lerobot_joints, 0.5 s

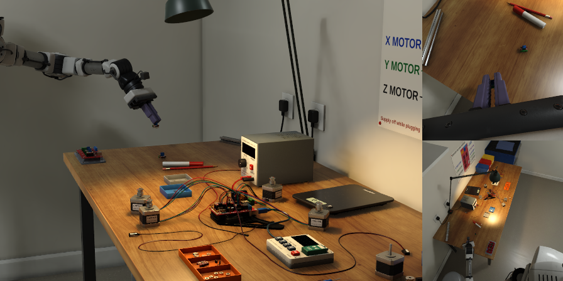R joints -55 76 93 112 -65 -52 162, 803 -116 108, 49 -46 -74, -68 -74 1, 8. Torso joints 622. Base. Camera 583 -2473 548, 17 96 -21, 98 -17 0
{"j1.pos": -55.5, "j2.pos": 76.0, "j3.pos": 92.5, "j4.pos": 112.1, "j5.pos": -64.7, "j6.pos": -52.1, "j7.pos": 162.3, "grip.pos": 7, "t1.pos": 622.0, "forward.pos": 0.0, "left.pos": 0.0, "turn_left.pos": 0.0}

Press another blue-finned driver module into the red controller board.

{"j1.pos": -55.5, "j2.pos": 76.1, "j3.pos": 92.5, "j4.pos": 112.0, "j5.pos": -64.8, "j6.pos": -52.1, "j7.pos": 162.4, "grip.pos": 0, "t1.pos": 622.1, "forward.pos": 0.9, "left.pos": 69.8, "turn_left.pos": -2.9}
